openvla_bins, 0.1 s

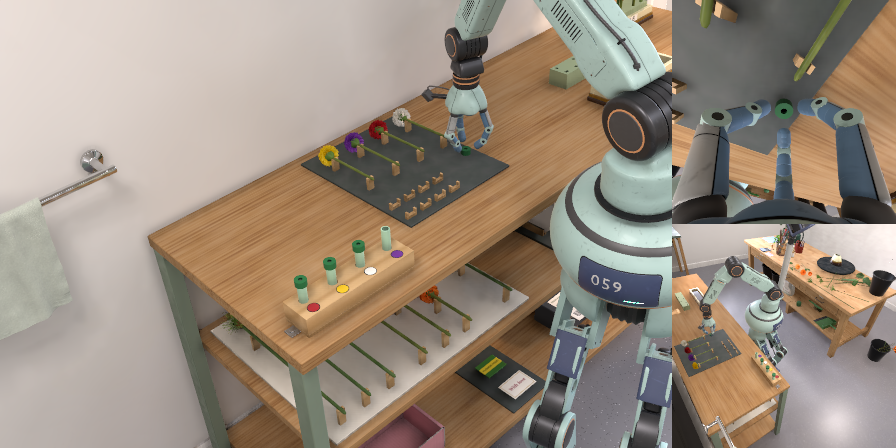R 306 -194 1858, 10 80 59, 76 -44 48, 37, tips 0 -26 147, 23 13 147, -23 13 146. Base. Camera 1001, -10 -80 -59

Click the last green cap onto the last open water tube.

129 130 130 128 128 128 66 128 128 128 128 128 128 128 128 128 128 128 128
